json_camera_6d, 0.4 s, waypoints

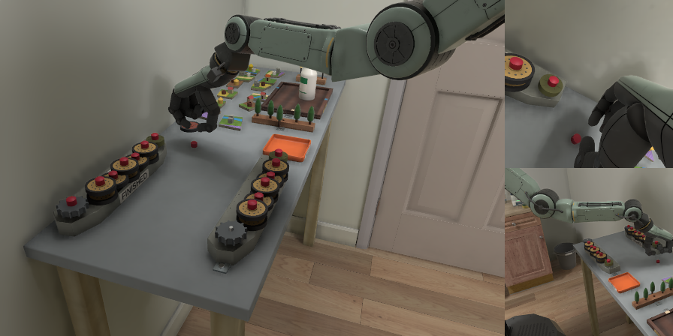R -134 -89 966, -3 86 50, -86 -27 42, 9, tips 22 36 129, 23 77 131, 8 53 90, -13 49 80. Base. Camera 1198, 3 -86 -51
{"arm": {"position": [-0.134, -0.089, 0.966], "rotation": [-0.503, 0.422, -0.754, -0.864, -0.272, 0.424], "gripper": 0.009, "thumb": [0.022, 0.036, 0.129], "index": [0.023, 0.077, 0.131], "middle": [0.008, 0.053, 0.090], "ring": [-0.013, 0.049, 0.080]}, "base": [0.000, 0.000, 0.000]}

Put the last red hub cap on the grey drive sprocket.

{"arm": {"position": [-0.137, -0.055, 0.988], "rotation": [-0.505, 0.427, -0.750, -0.863, -0.280, 0.422], "gripper": 0.010, "thumb": [0.022, 0.036, 0.129], "index": [0.023, 0.075, 0.131], "middle": [0.008, 0.053, 0.090], "ring": [-0.013, 0.049, 0.080]}, "base": [0.000, 0.000, 0.000]}
